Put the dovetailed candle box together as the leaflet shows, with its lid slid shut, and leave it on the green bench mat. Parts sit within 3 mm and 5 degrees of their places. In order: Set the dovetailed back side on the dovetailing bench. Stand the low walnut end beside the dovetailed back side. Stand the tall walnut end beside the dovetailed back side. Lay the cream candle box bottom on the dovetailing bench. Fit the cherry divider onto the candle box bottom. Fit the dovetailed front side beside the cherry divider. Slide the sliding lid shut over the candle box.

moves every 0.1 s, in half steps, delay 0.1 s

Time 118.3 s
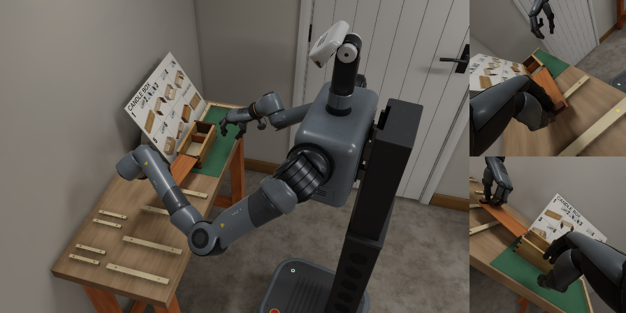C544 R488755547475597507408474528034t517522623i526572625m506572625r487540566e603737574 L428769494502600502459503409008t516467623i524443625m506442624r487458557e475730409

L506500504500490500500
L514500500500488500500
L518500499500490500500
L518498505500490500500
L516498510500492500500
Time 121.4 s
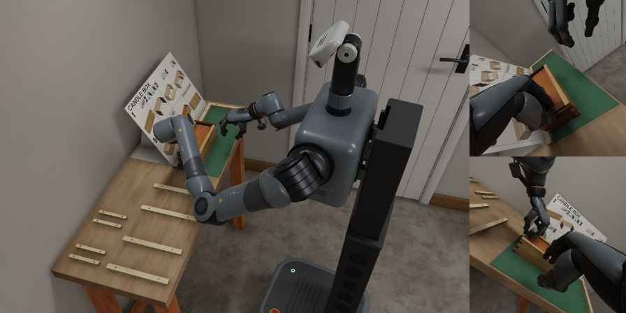C544 R488755547475597507408474528034t517522623i526572625m506572625r487540566e603737574 L447769539502600503472503404008t517467623i524443625m506442625r486457556e476732436

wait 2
Lt502483495i499509497m500508497
Lt500500501i500501500m500501500
Lt500501500i500499500m500499500
Lt500501499i500499499m500498499
Lt500501499i500498499m500498499
Lt500502500i500497500m500497500
Lt500507500i501491500m500492500r500502504
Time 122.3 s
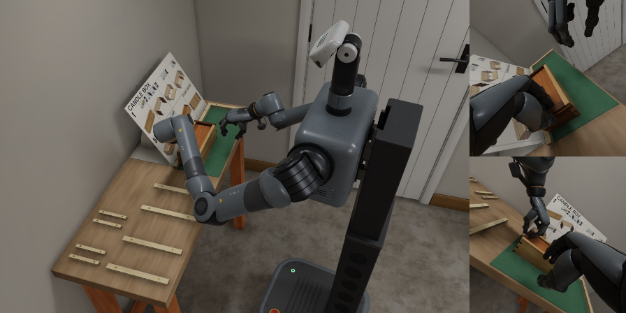C544 R488755547475597507408474528034t517522623i526572625m506572625r487540566e603737574 L447769539502600503472503404014t516470623i525440624m506440624r486457556e476732436

Li501491500m500492500r500503506
Lt500504500r500502508
Li500498500
L500494500r500500504
L500484500
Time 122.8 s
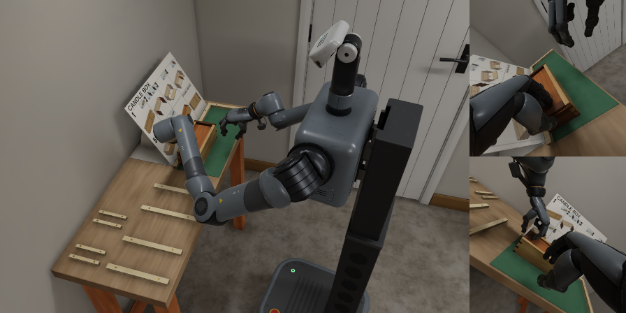C544 R488755547475597507408474528034t517522623i526572625m506572625r487540566e603737574 L447769539502600503472503404028t516476624i526431625m506431625r487460564e476732436

L500466498r500500502
L500444494
L503434476
L509438450
L510450428
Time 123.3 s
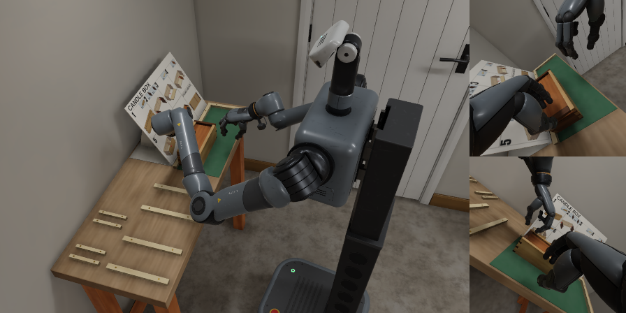C544 R488756547475597507408474528034t517522623i526572625m506572625r487540566e603737574 L448757535502600503472503404028t516476624i526431625m506431625r487460567e474730431

L512460418
L512470416
L512474424
L510480442
L507488462
